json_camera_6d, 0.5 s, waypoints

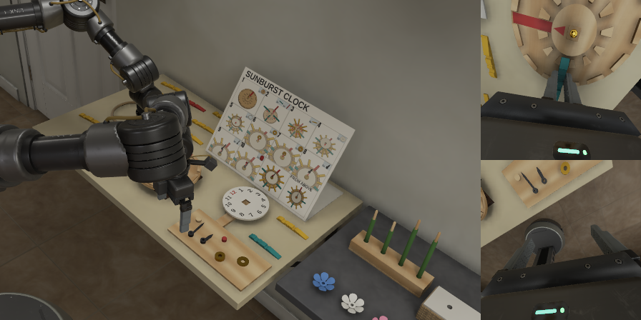R -160 119 1321, -10 77 63, 51 58 -63, 110. L -267 -33 1707, -2 71 70, -69 50 -52, 14. Base. Camera 1138, 10 -77 -63
{"right": {"position": [-0.160, 0.119, 1.321], "rotation": [0.852, -0.259, 0.456, 0.514, 0.582, -0.630], "gripper": 0.110}, "left": {"position": [-0.267, -0.033, 1.707], "rotation": [0.721, 0.493, -0.487, -0.693, 0.496, -0.523], "gripper": 0.014}, "base": [0.000, 0.000, 0.000]}

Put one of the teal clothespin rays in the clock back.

{"right": {"position": [-0.160, 0.120, 1.321], "rotation": [0.852, -0.259, 0.456, 0.514, 0.582, -0.630], "gripper": 0.110}, "left": {"position": [-0.268, -0.026, 1.709], "rotation": [0.721, 0.494, -0.487, -0.693, 0.496, -0.523], "gripper": 0.008}, "base": [0.000, 0.000, 0.000]}
